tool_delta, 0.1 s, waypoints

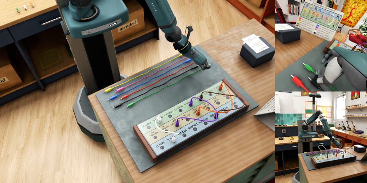R 233 1091 923, 29 93 24, 63 0 -78, 13, tips 17 27 107, 17 67 107, 6 43 74. Base. Camera 1147, -6 81 58, 100 7 0

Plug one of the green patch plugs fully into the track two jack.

R515501535500500500501t500500500i500501500m500500500 B500500500
